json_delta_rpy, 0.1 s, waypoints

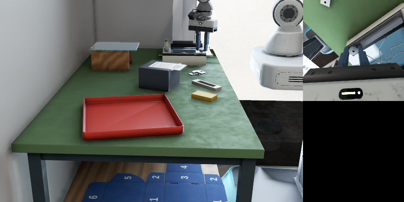R 380 -55 73, 0 0 -100, 89 -46 0, 24. Base. Camera 428 1509 402, 10 -93 -34, -99 -11 0

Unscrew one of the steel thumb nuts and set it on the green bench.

{"arm": {"position": {"x": 0.3, "y": -0.2, "z": 0.2}, "rotation": {"roll": 0.5, "pitch": -0.1, "yaw": 43.2}, "grip": 0.16}}
